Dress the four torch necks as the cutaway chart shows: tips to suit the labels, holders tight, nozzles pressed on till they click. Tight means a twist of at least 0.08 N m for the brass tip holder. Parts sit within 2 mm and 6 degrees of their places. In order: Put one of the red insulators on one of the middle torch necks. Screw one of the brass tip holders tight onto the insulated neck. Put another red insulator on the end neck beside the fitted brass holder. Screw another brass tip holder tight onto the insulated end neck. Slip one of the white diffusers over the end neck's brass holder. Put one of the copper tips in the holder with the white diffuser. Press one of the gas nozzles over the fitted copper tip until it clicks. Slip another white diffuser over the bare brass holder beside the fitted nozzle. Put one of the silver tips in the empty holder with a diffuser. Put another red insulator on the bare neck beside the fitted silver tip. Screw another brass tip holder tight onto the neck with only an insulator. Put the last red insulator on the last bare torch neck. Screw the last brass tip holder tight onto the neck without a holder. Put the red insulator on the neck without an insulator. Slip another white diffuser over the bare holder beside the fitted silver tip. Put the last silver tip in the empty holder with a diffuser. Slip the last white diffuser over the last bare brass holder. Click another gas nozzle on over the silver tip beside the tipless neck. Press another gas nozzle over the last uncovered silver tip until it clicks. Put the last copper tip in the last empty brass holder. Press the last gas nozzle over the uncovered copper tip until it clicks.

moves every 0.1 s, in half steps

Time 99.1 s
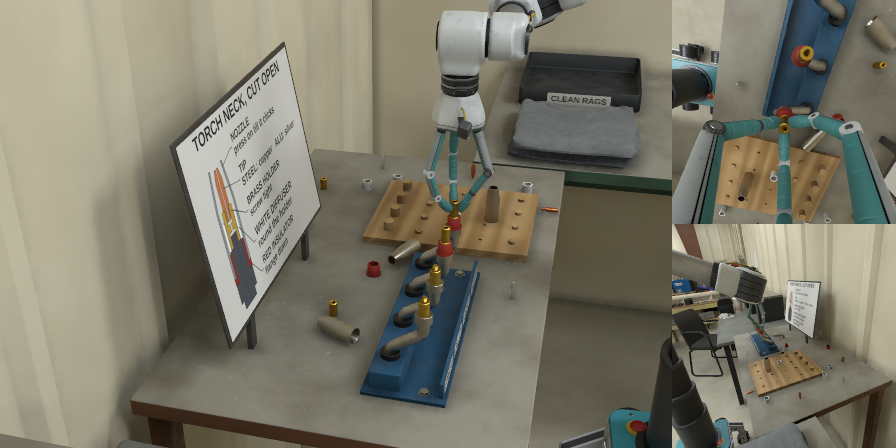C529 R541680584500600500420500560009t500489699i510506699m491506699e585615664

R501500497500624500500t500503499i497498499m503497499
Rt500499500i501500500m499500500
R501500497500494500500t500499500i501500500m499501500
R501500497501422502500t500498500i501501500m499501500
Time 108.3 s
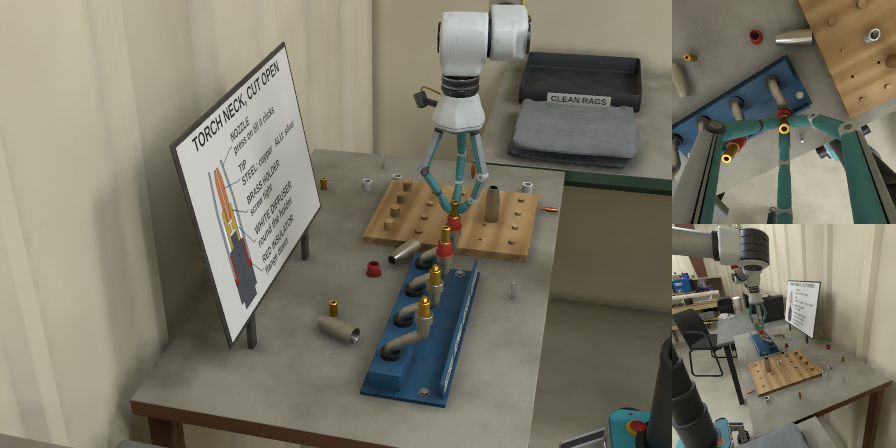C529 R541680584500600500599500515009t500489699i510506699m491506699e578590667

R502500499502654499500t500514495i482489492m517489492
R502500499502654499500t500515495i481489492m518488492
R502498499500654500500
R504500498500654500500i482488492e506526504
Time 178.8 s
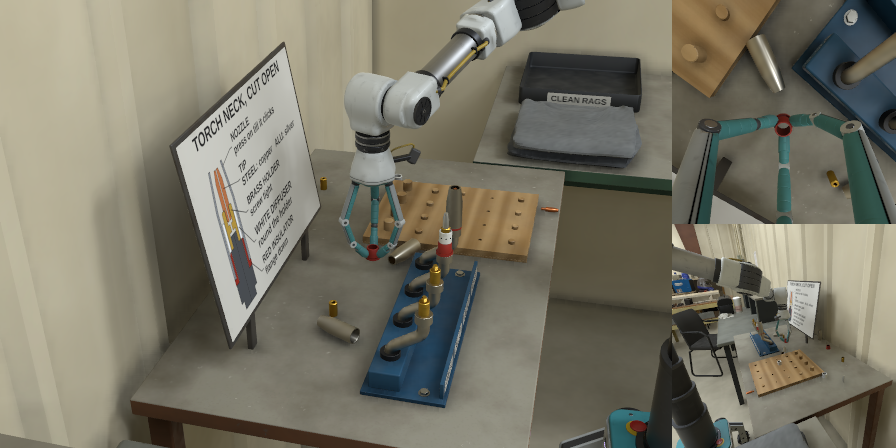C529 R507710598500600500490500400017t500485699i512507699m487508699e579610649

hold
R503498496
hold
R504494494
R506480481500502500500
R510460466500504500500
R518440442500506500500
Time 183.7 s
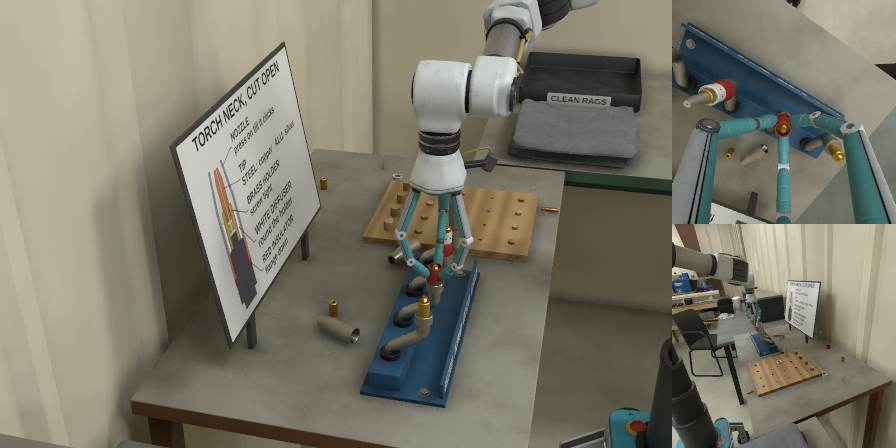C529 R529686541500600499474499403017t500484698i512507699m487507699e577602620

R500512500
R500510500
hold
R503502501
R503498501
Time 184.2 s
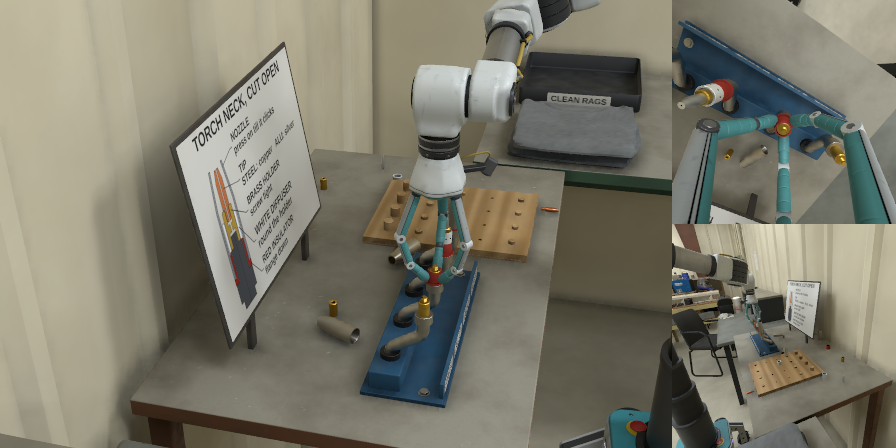C529 R529687541500600499474499403017t500484698i512507699m487507698e577603619

hold
hold
Rt500509498i487492495m513493495
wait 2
Rt500504499i493496498m507496498
Rt500500499i499500500m500499500
Rt500499500i501500500m499500500
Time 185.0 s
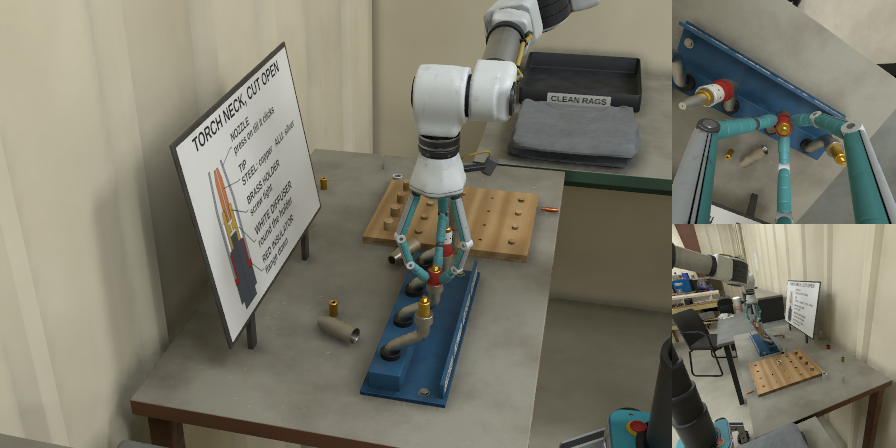C529 R529687541500600499474499404019t500484698i513508699m486508699e577603620

Rt500498500i501501500m499500500
R502498499t500498500i501501500m498501500
Rt500497500i502501500m498501500
Rt500496501i506503500m495503500
Rt500496501
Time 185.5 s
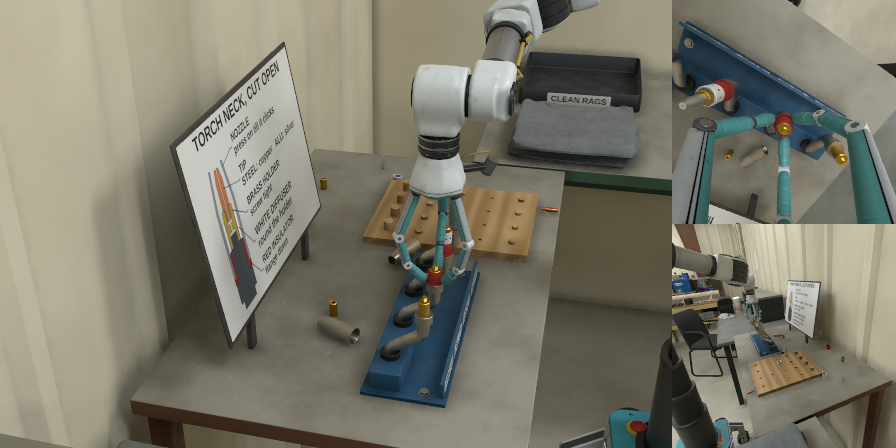C529 R529687541500600499474499404029t500479699i518510699m482510699e577603620

hold
Rt500498500
R502496499
R502494499
R502482499
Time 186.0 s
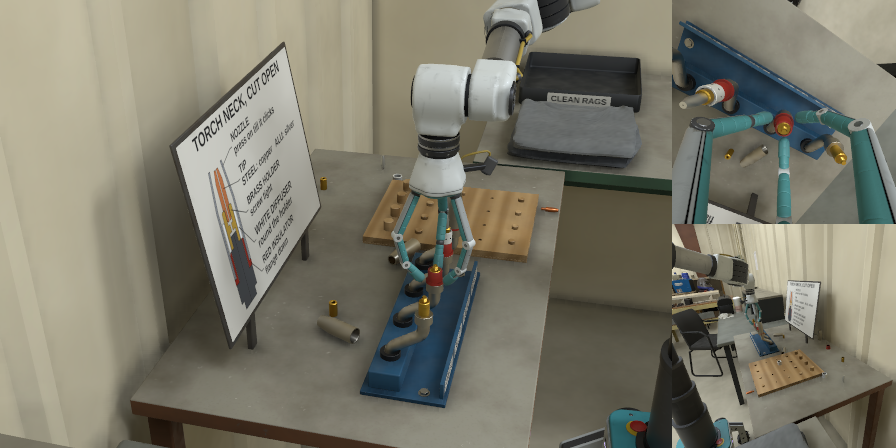C529 R529687541500600499474499404034t500476699i520512700m480511699e577602620

R502462499
R503448501
R503442501
R503454501
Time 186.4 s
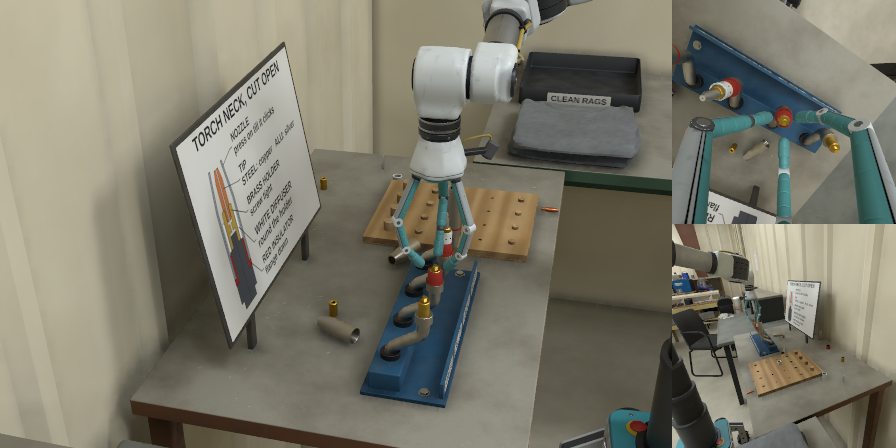C529 R529680541500600499474499404034t500476699i520512700m480511699e576600621

R504470498
hold
hold
hold
hold
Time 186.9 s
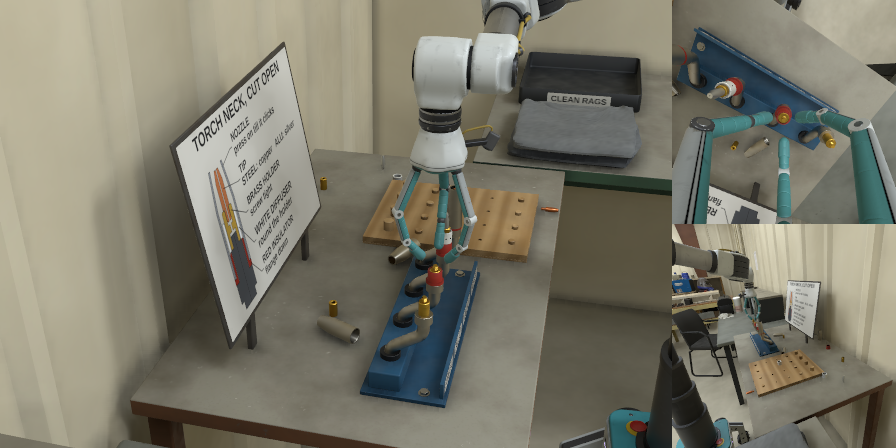C529 R529677541500600499474499404034t500476699i520512700m480511699e575598621

hold
R502498504500502500500 B500501501
R502498508 B501501503
R504498513 B503502505
R505498520501504502500 B504503507
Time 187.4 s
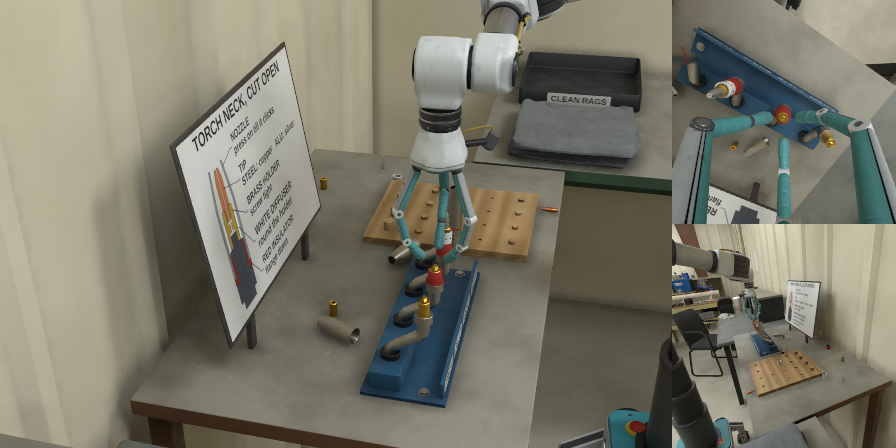C529 R529677540500600499474499404034t500476699i520512700m480511699e574598621

R507500528 B504505509
R508500534500506500500 B505506511
R510498538500506500500 B506506512
R509498545500508500500 B506507514
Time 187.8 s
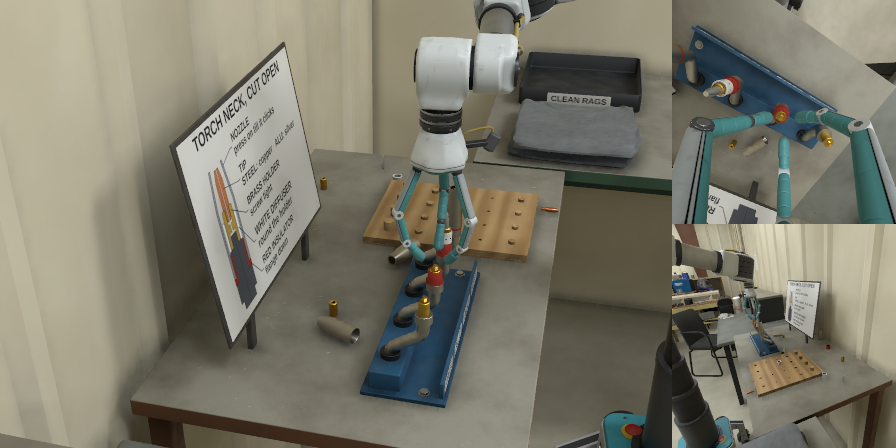C529 R529677540500600499474499403034t500476699i520512700m480511699e570599623

R511498553500508500500e495498561 B507508516
R513498558500510500500e495498565 B508509517
R513498563502510499500e497498571 B509509519
R515500566502510499500 B509510520
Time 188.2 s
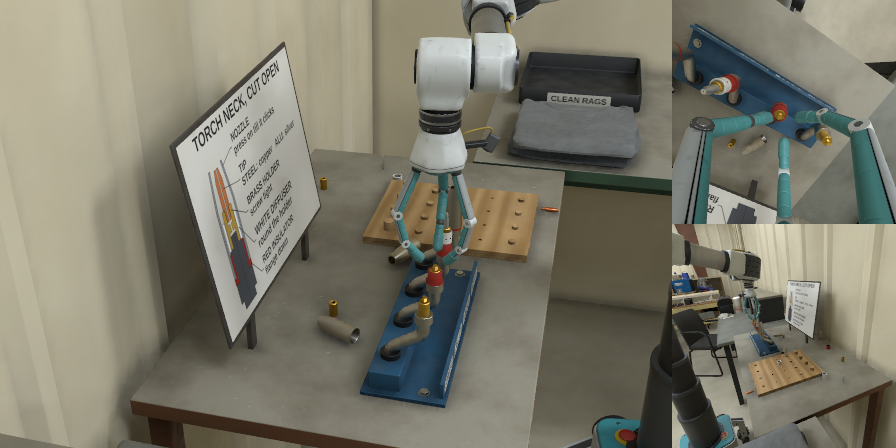C529 R529677539499600499474498403034t500476699i520512700m480511699e563599625

R517498570502510499500 B510510521
R517500574500512500500 B510511522
R517498579500512500500 B510512523
R518498580500514500500 B511512524
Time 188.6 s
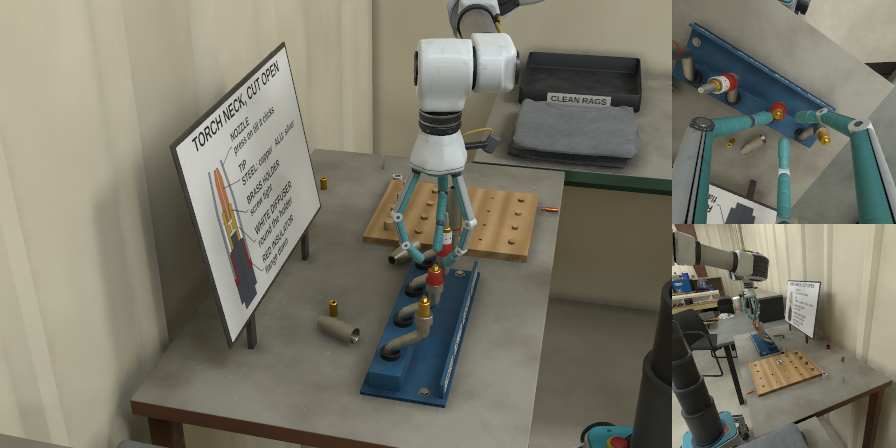C529 R528677538499600499475499403034t500476699i520512700m480511699e556600627

R519498582502514499500 B511512524
R520500584501514497500 B511512524
R519500587501512497500 B511512524
R520498584500512500500 B511512525
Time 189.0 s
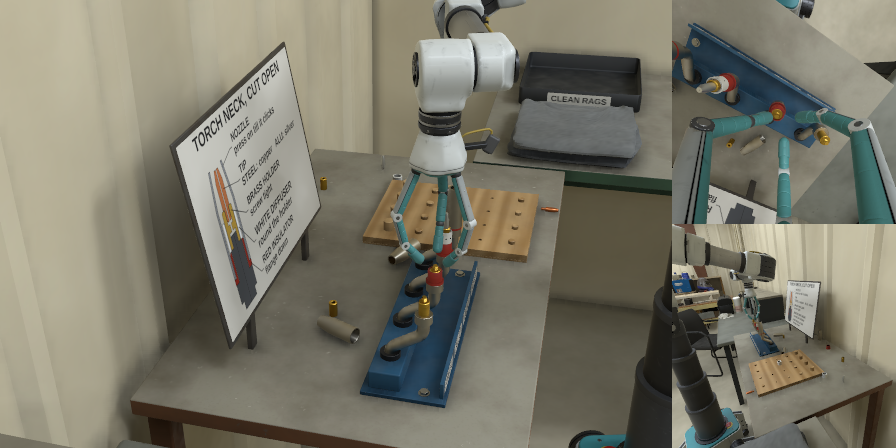C529 R528677538500600499475499403034t500476699i520512700m480511699e548602629

R518498585500512500500 B511512525
R519498582500514500500e513498585 B511512524
R519498582502514499500 B511512523
R518498580502512499500 B510511522
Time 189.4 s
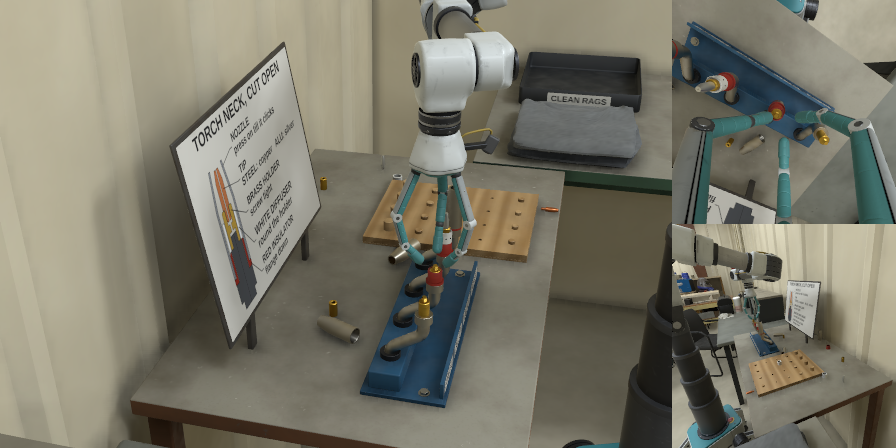C529 R528677538499600498475498403034t500476699i520512700m480511699e541602630

R518498576502512499500 B510511522
R517498574502512499500 B510510521
R515498571500512500500 B509510520
R513498565500510500500 B508509518
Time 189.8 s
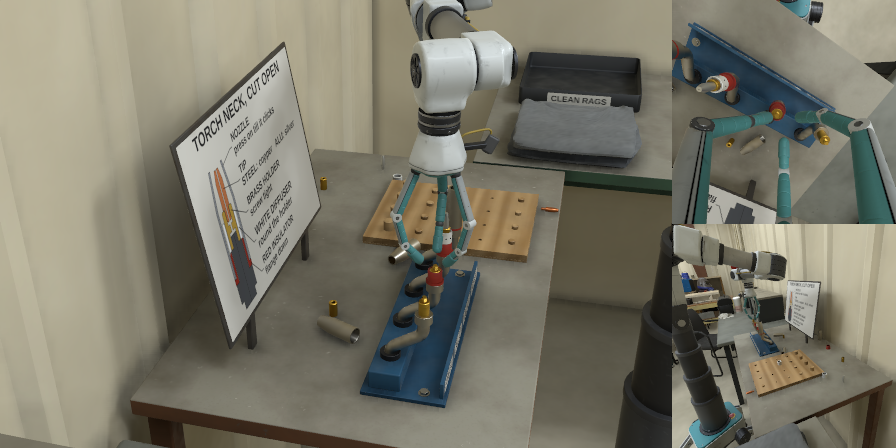C529 R528677538500600499475499403034t500476699i520512700m480511699e535602630

R515498562500510500500 B508509517
R514498555502508499500 B507507515
R512498550502508499500 B506507514
R511498544 B505506512
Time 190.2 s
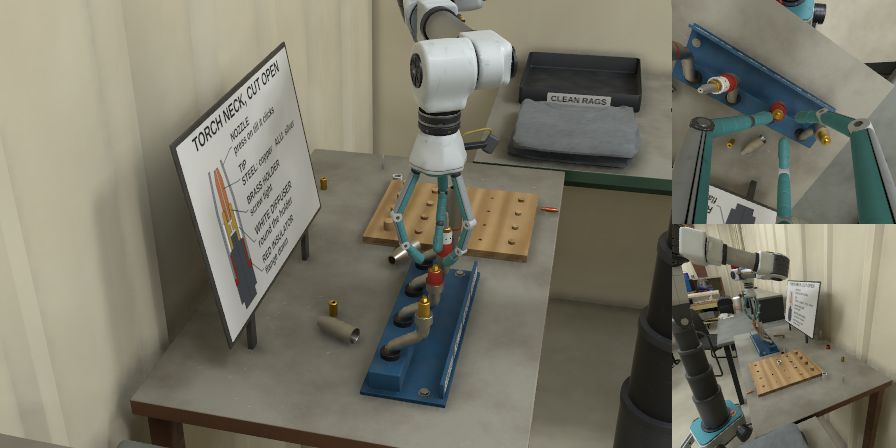C529 R529677538500600499474499403034t500476699i520512700m480511699e532602631

R510498538500506500500 B505505510
R508498530 B504504508
R507498523500504500500 B503503506
R506498517 B502502504
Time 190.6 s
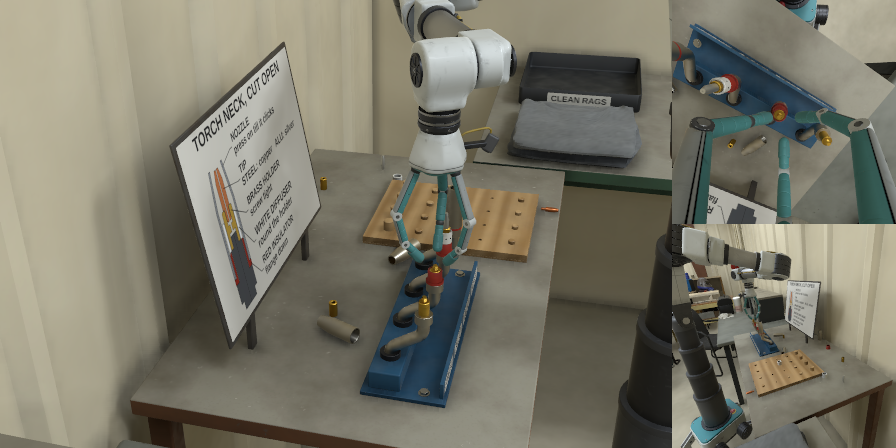C529 R528677539500600499474498403034t500476699i520512700m480511699e530602632

hold
hold
hold
hold
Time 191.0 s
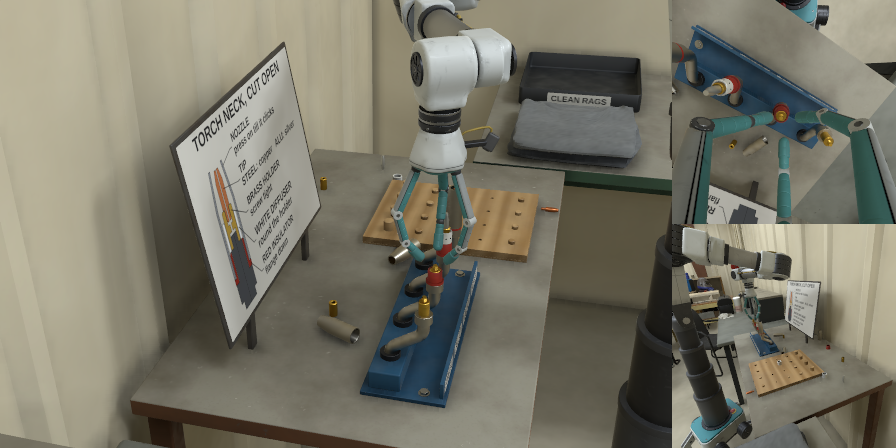C529 R529677540500600499474499403034t500476699i520512700m480511699e530602632

hold
R500498500i499500500
R487492509i499499500
R467490519t500505499i494496498m506497499
R443502533t500502500i498499500m501499500
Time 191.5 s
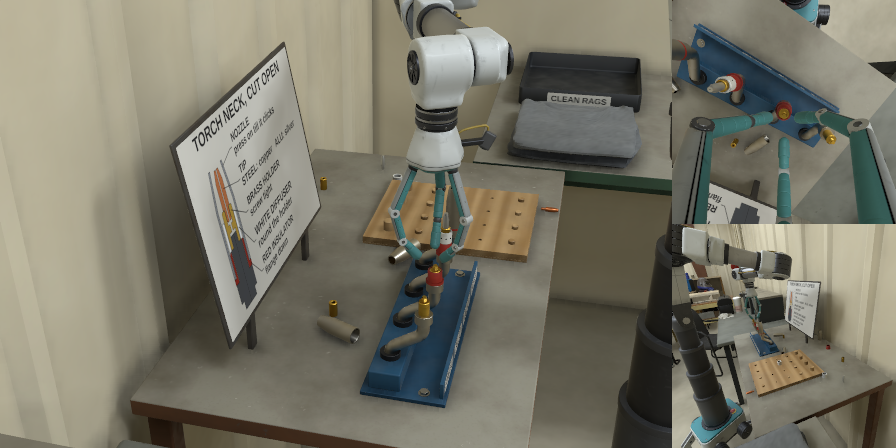C529 R527677541500600499474499403030t500478699i518510699m481511699e531601633

R423520543t500501500i498499500m501499500
R411542551t500505499i494497499m506497499
R409560555t500501500i499499500m501500500
R410572556503500501500t500504499i495497498m506497498
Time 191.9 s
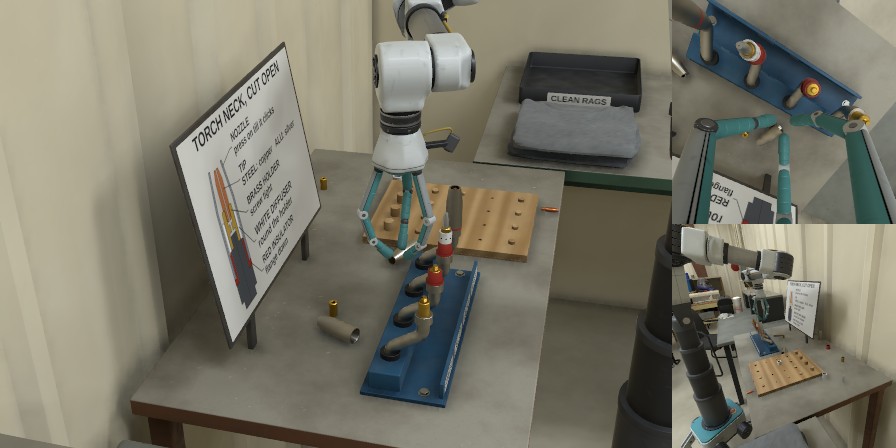C529 R514682548500600499474499403020t500482698i513508698m486508698e533601638

R412580557t500498501i504502501m497502501
R412584557
R416588556501502502500
R423584552e508520503
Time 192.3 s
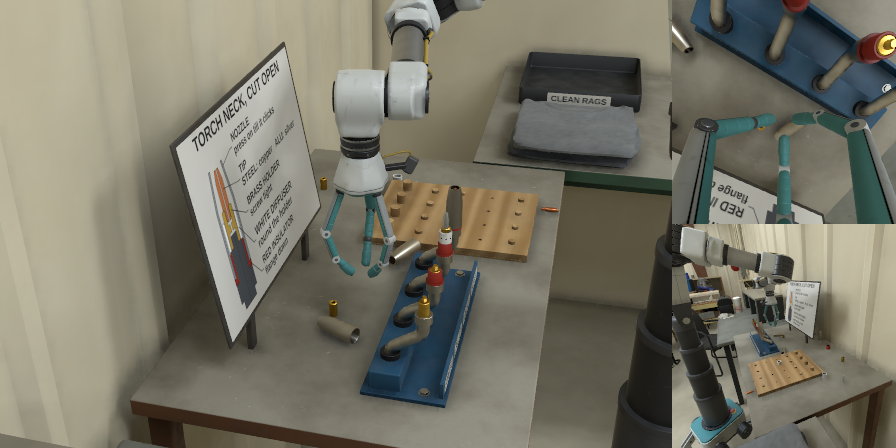C529 R500695558501600500474500404026t500481699i517509699m483510699e535605640

R432578547
R449566537
R464552527
R480532514
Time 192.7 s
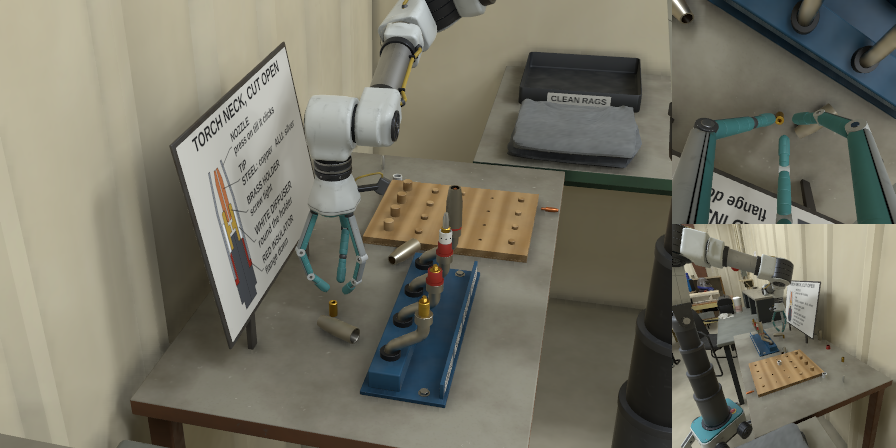C529 R490707564501600500473500404026t500480699i517509699m483510699e535607640

R492516506
hold
hold
hold
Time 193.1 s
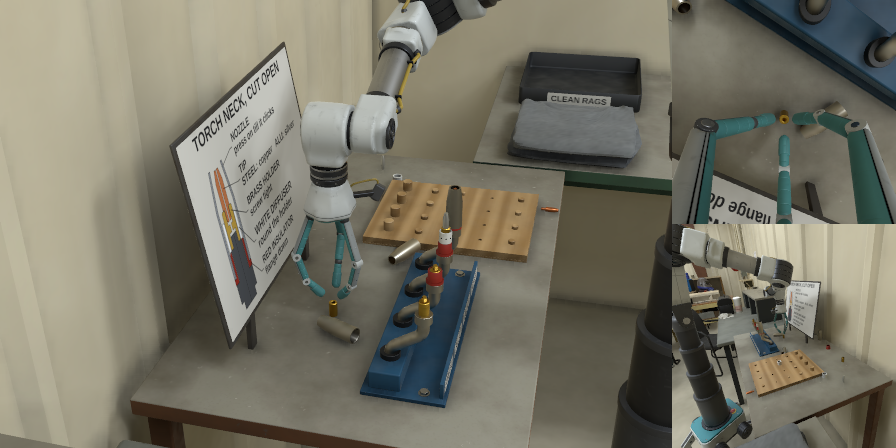C529 R489709565500600500473500404026t500480699i517509699m483510699e536608639

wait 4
R503496496
hold
hold
R502516499
R502536499t500502500i499500500m501499500
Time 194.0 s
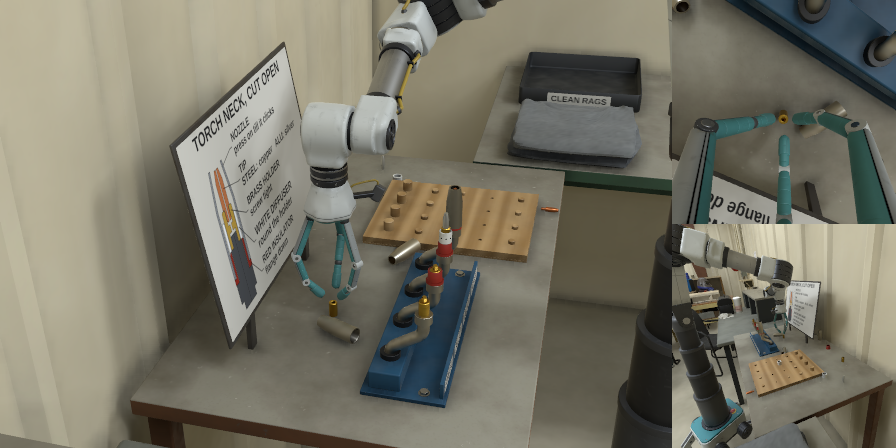C529 R489710565500600500473500404026t500481699i517509699m483510699e536609639

R502548499t500504499i495497499m505497499
R502546499t500501500i499500500m501499500
R504532498t500503499i496498499m504498499
Rt500499501i502501501m498501501
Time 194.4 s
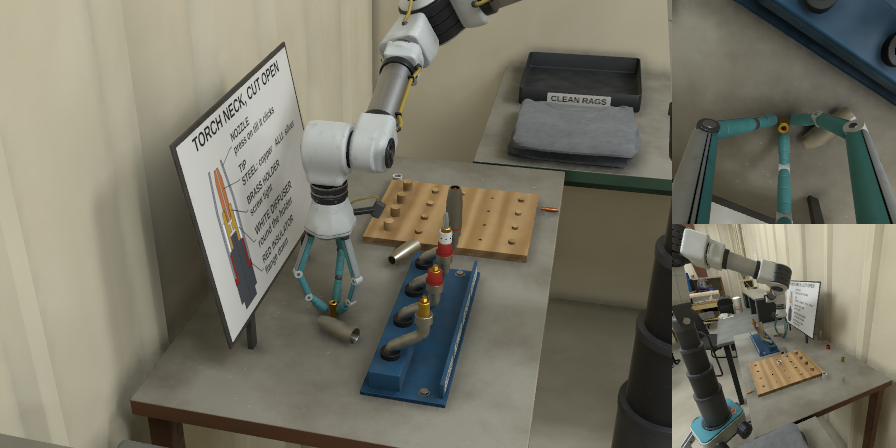C529 R489717565500600500473500404018t500484699i513508699m487508699e536612637

hold
Rt500501501i499500501m501499501
Rt500505500i496498500m504497500
Rt500506500i495497500m505497500
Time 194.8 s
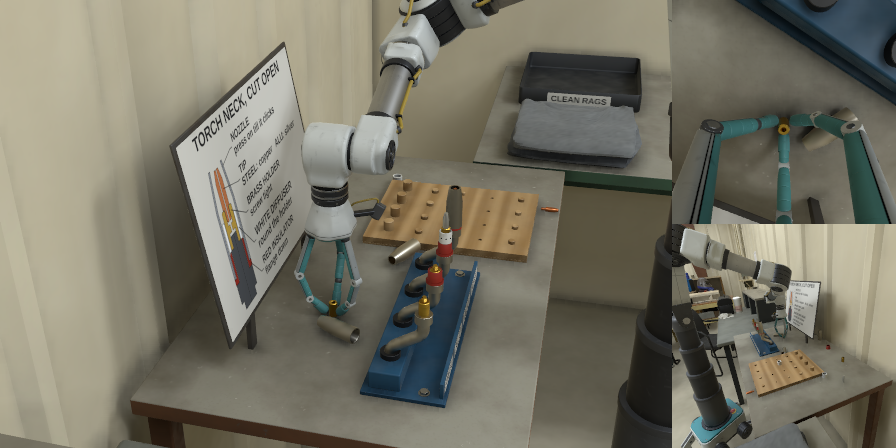C529 R489718565500600500473500404015t500486700i512507700m488507700e536613637

Rt500506500i495497500m505497500
Rt500501500i496497500m501500500
Rt500504498i496497498m505498498
Rt500508497i491495496m510494496
Rt500512496i486492494m515491494
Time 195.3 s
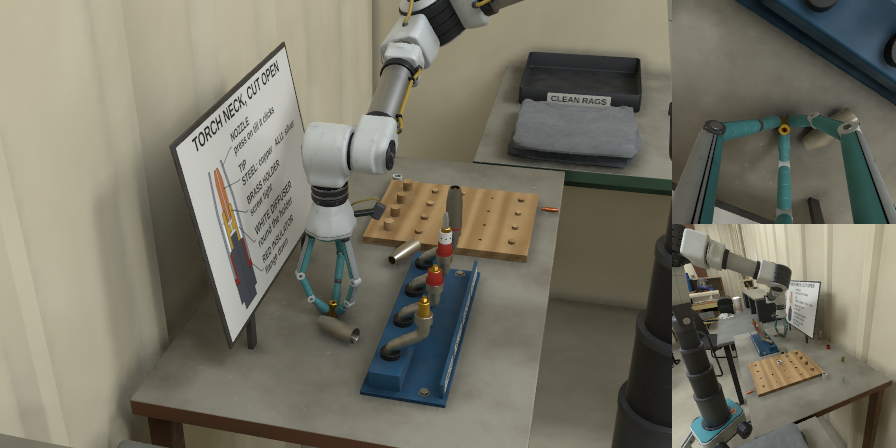C529 R489718565500600500473500404011t500489699i510506700m489506700e537613637

R502494499t500511496i486492494m515491494
R504484498i486492494
R502470499
R502454499
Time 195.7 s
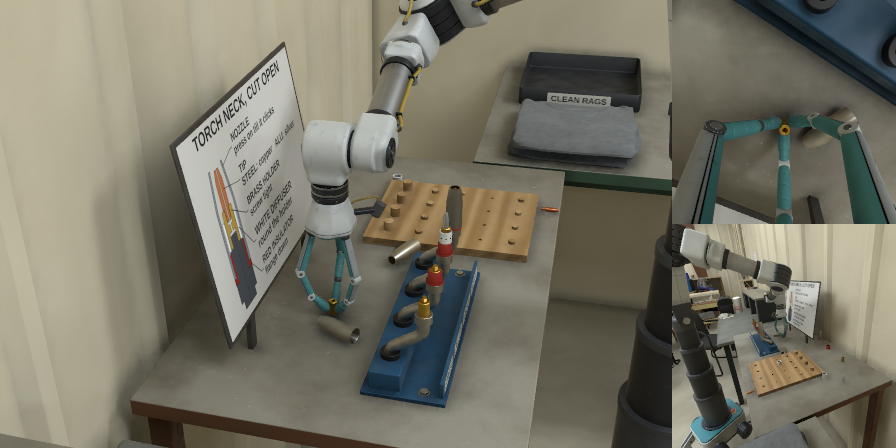C529 R489716565500600500473500404010t500490699i510506699m490506700e536612638

R502446499
R503456496
hold
R504488498
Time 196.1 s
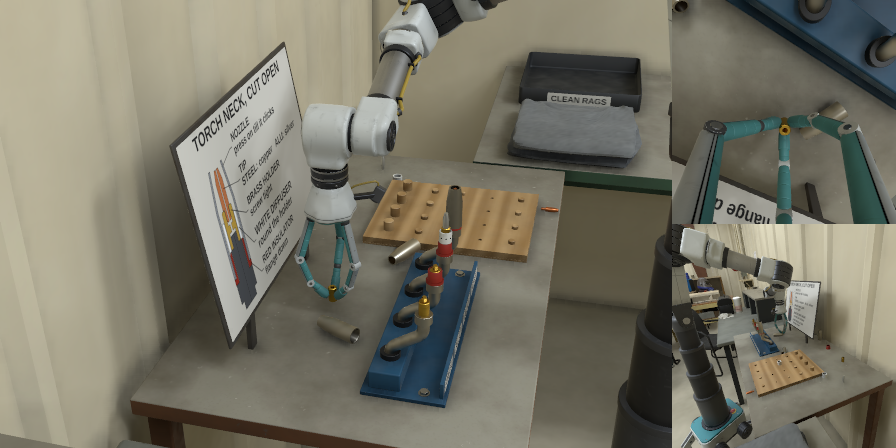C529 R489709565500600500473500404010t500490699i510506699m490506700e536609639

hold
hold
R502496499
R504494498500494500500e496490500
R511478490502464499500
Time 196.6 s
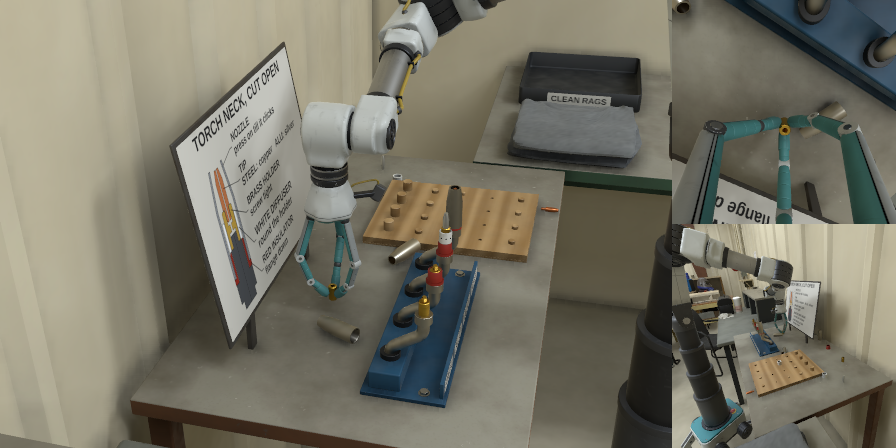C529 R489709565500600500474500404010t500490699i510506699m490506700e536609639

R520460481502428499500i485493494
R531446473502398499500
R541440470502384499500
R547438470502378499500e487458500
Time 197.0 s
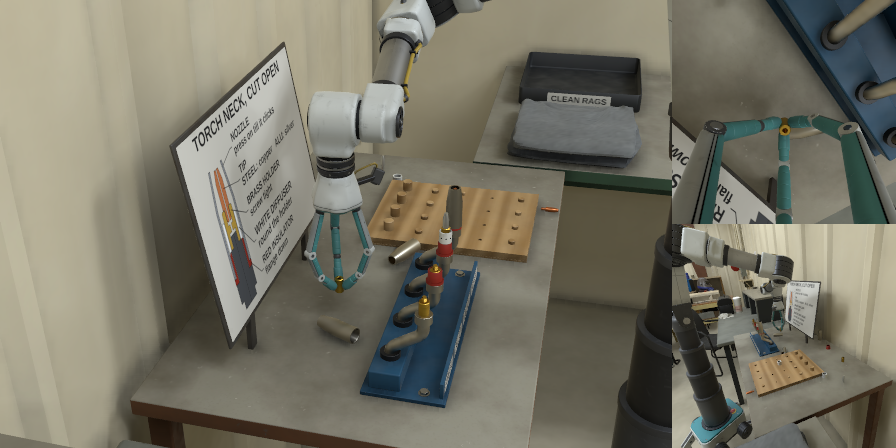C529 R493702562500600501518501402010t500490699i510507699m490506700e534604639

R548438467502374499500e486456498
R548440467501372497500e484454495
R550442466503372496500
R551442468503374496500
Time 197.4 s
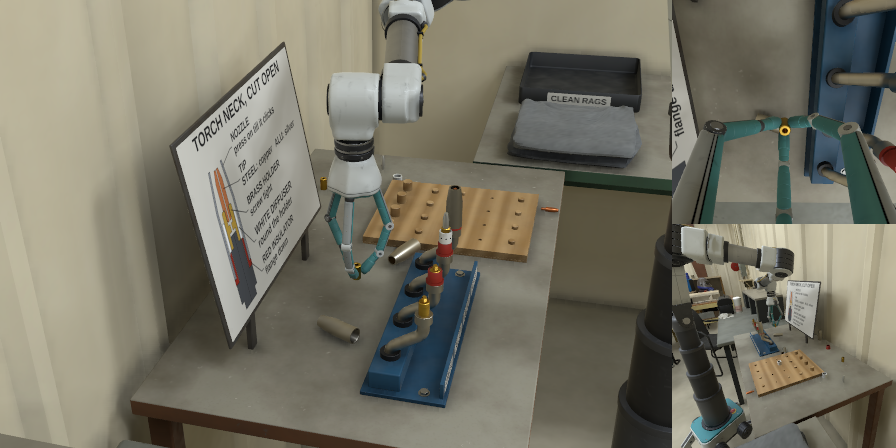C529 R500693557500600501576501436010t500490699i510507699m490506700e532597639

R553440467503374496500
R553442467503374496500
R553444467502372495500
R555446466500372496500t500509497i486491493m515492493e487460484
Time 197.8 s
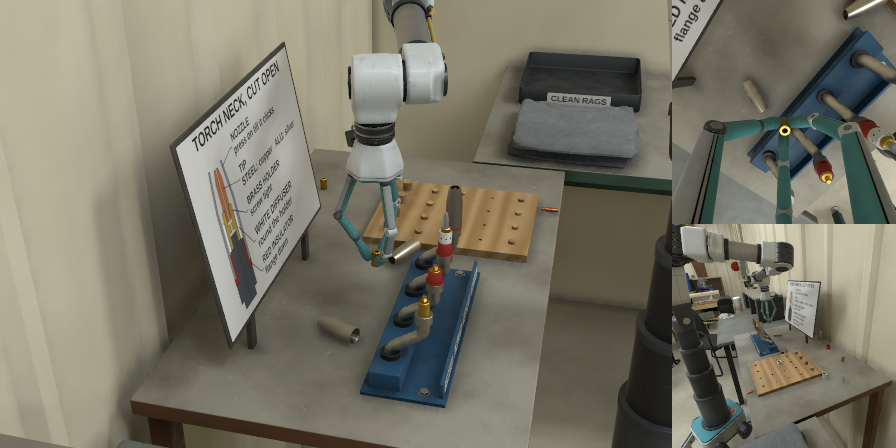C529 R507685552500600503600500499010t500490699i510507699m490506700e529592636

R556448465500372496500e487458484
R561454465500372496500
R564462463502374495500i486493494m515493494
R569474463501374493500
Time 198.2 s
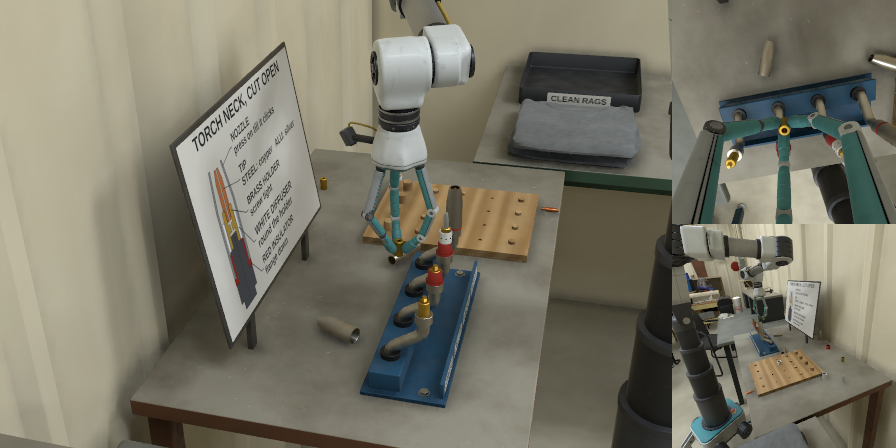C529 R516677547500600503578498563010t500490699i510506699m490506699e527586633

R571486462501378493500
R566500467500406496500
R557508471501438497500
R539508480499468498500
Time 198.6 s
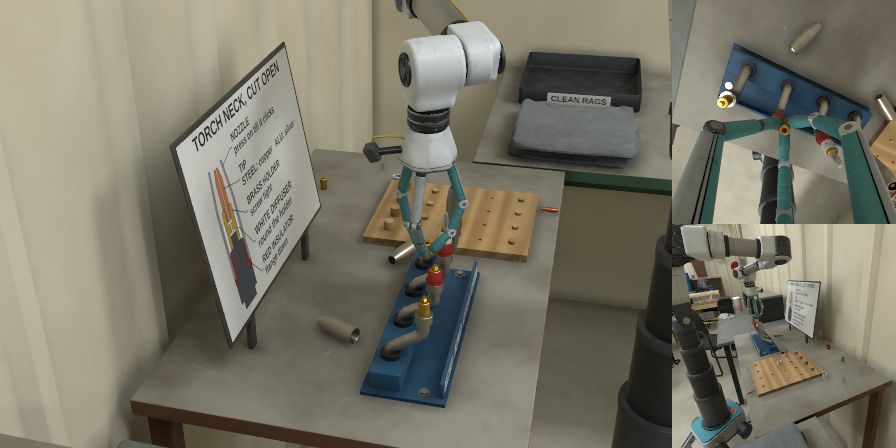C529 R526677541501600504533496594010t500490699i510506699m490506699e526585628

hold
hold
hold
hold
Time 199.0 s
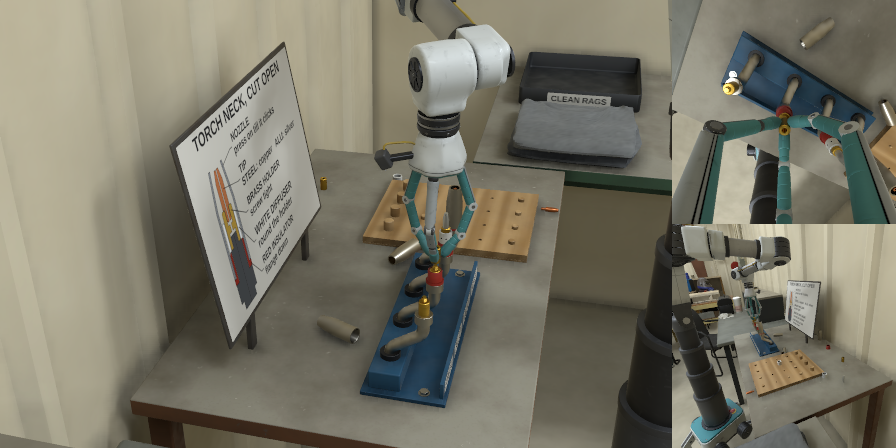C529 R529677540501600504527496596010t500490699i510506699m490506699e525586627

hold
R503502501497500499500
R504504503
R504506503496500500500
R503506501497500499500
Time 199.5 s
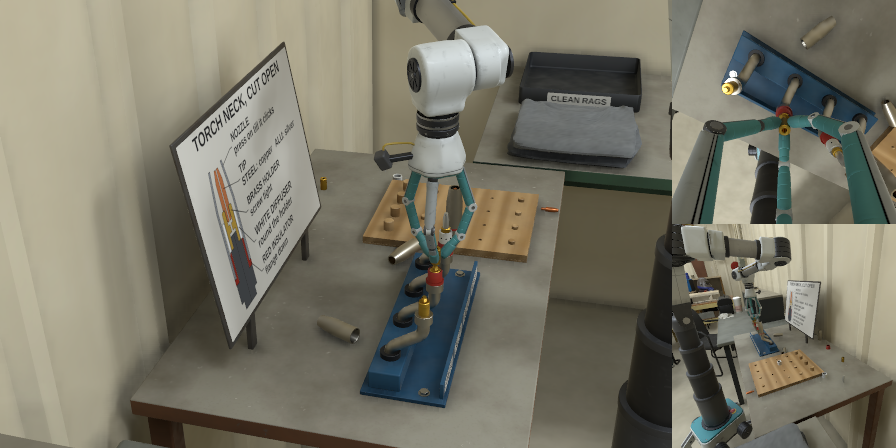C529 R529678541502600502527497596010t500490699i510506699m490506699e526586628

R502508499
R502508499
R502508499
R504506498
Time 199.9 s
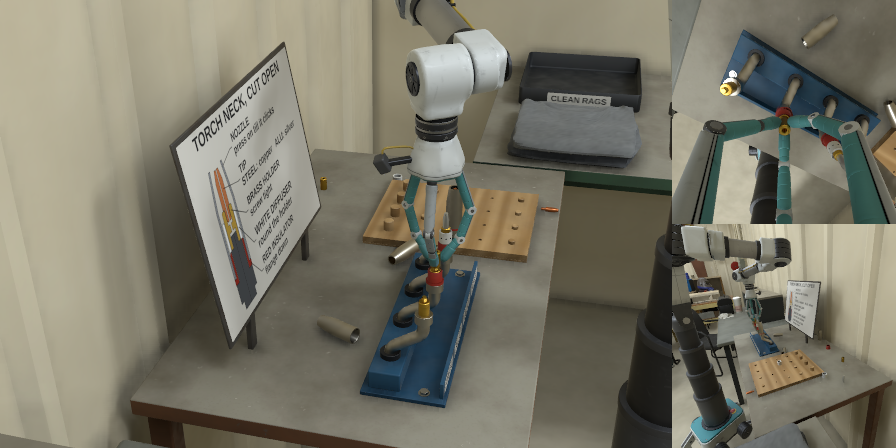C529 R529680541502600502527498596010t500490699i510506699m490506699e526587628

hold
Rt500509497i485493494m515492494
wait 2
R502500499500550500500e503504505
R502500499500600500500
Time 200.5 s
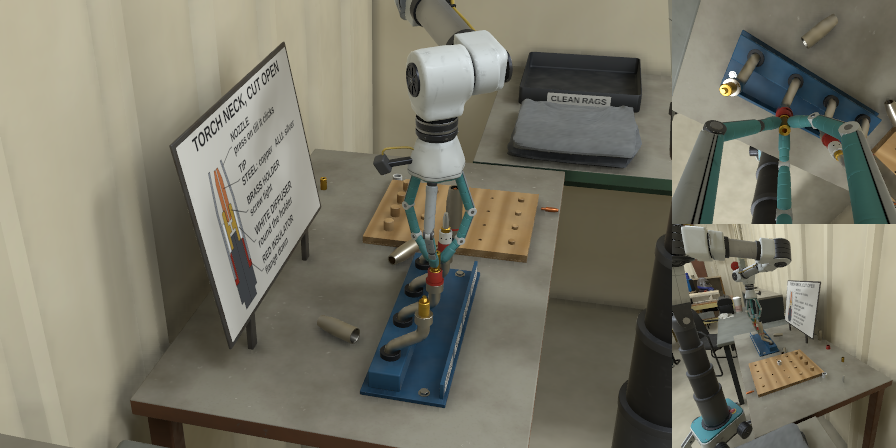C529 R529680540502600502531498595010t500490699i510506699m490506699e526587628

R503500501500640500500
R503500501501656502500
R503502501501662502500
R504502500501664502500i484494494m515491493
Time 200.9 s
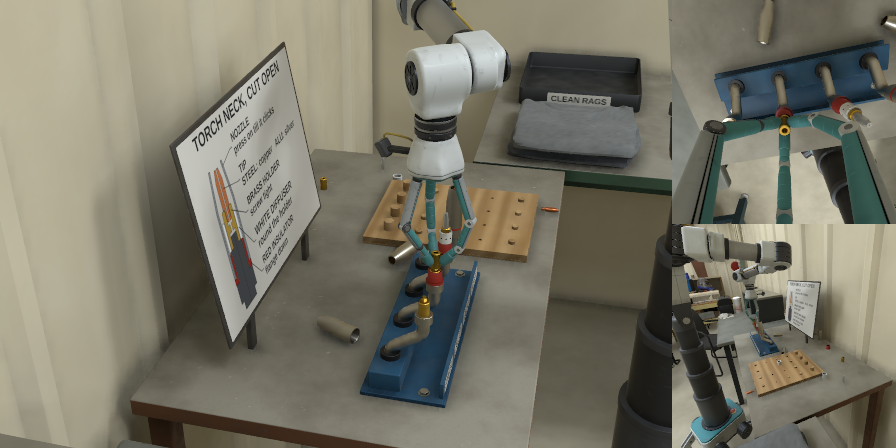C529 R529680541502600500589498546010t500490699i510506699m490507699e527591631

R504502500500666500500e513530521
R504500500500666500500
R506500499500666500500
R506500499500666500500
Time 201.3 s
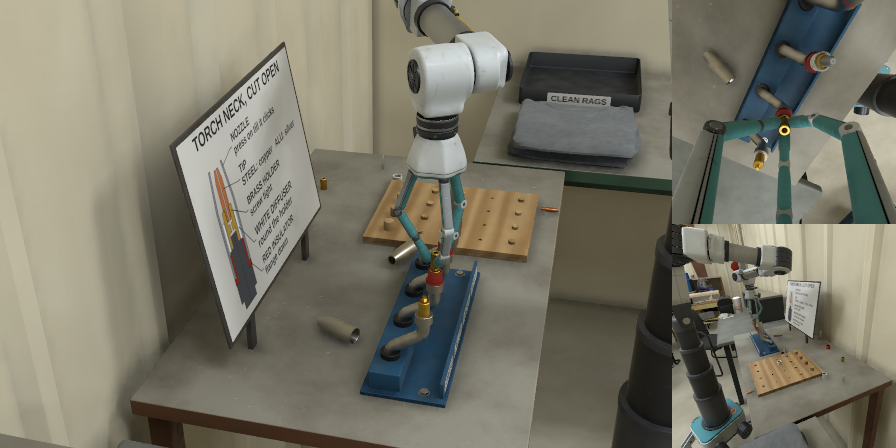C529 R529680541501600498592498460010t500489699i510506699m491506699e529596633

R506500499500666500500m514491494
R506502499500666500500
R505500497500666500500e514540502
R505500497501664502500
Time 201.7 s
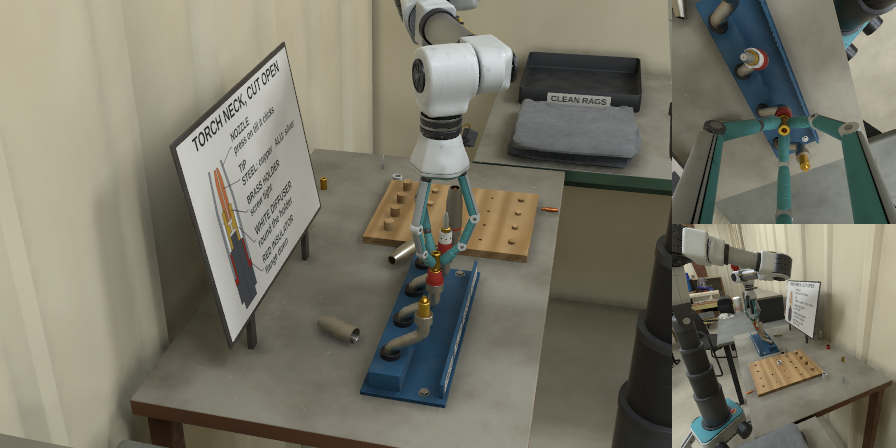C529 R529680541499600498526498403010t500489699i509507699m490506699e531603634

R505500497501664502500
R504500496501664502500e513538494
R504500496500666500500
R504502496500666500500
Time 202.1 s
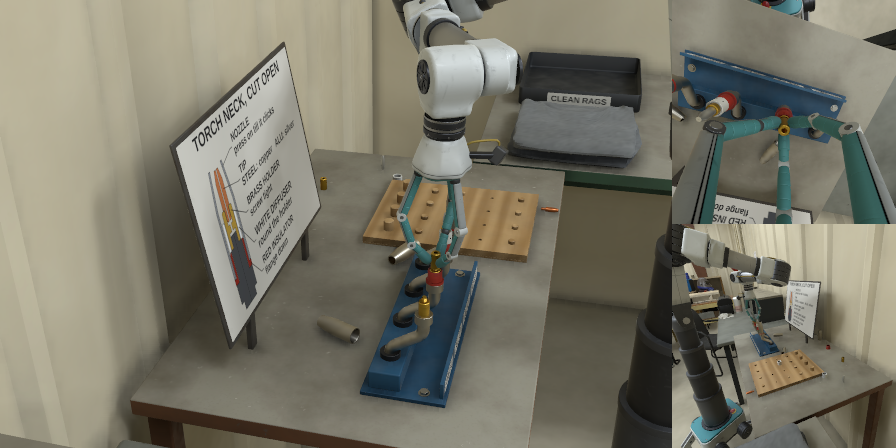C529 R529680541497600500441498419010t500489699i509507699m490506699e533609632

R504500496500666500500i486492494m515492494
R502500495501664502500e516544492
R502500495501664502500
R502500495501664502500
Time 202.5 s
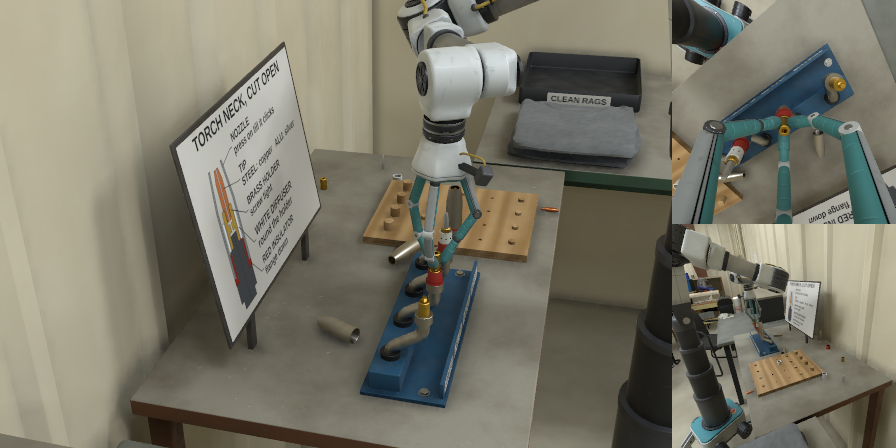C529 R529680541498600502400498495010t500489699i509506699m490506699e535616630

R501500497501664502500e521544492
R501500497501658502500t500507498i489495496m512494496
R501500497501624502500t500502500i496498499m504498499
Rt500499500i500501500m499500500
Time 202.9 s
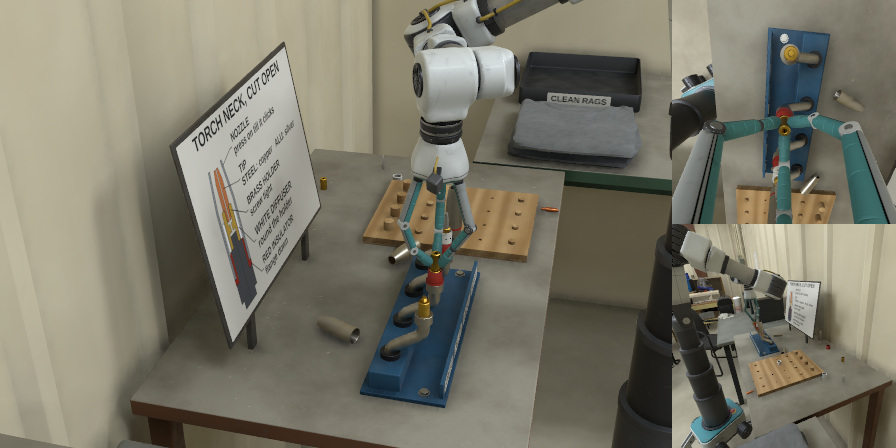C529 R529680540500600503429498571011t500489699i510506699m490507699e538623628

R502500499498494501500i501500500m499500500
R504500498498424501500t500498500i501501500m498500500
R502498499498374501500t500497500i502501500m498501500e483458520
R502496499500350500500
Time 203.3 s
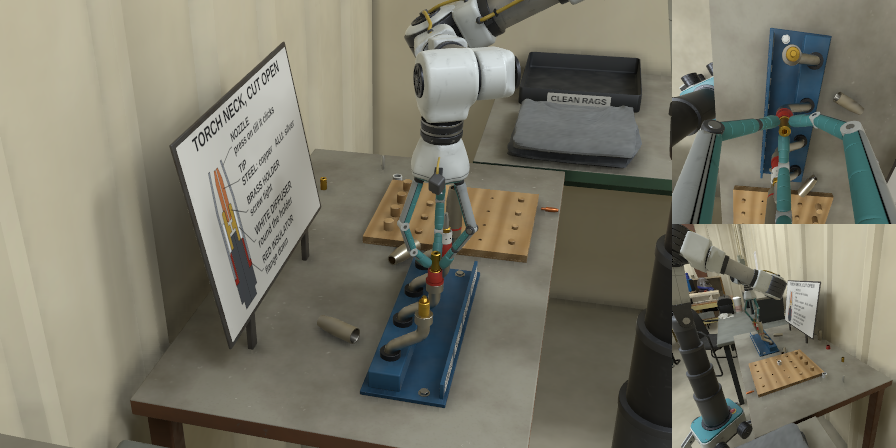C529 R529681540499600502417498555016t500486699i512507699m487507699e538621629

R502496499499342498500t500498500
R503496501499340498500
R503496501499340498500t500499500i501500500
R503496501499338498500t500499500e483452515
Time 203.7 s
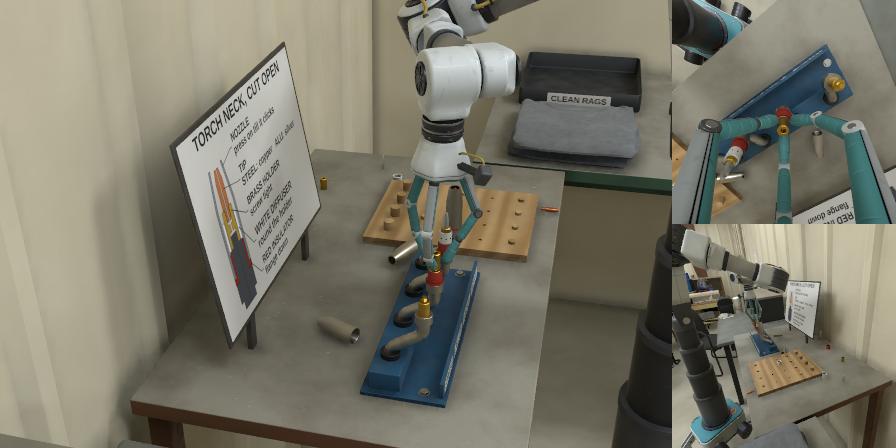C529 R529680541498600501404498473019t500484699i513508699m486508699e535614631

R502496499501338497500
R502496499501338497500m499500500
R502496499501338497500
R504496498501338497500
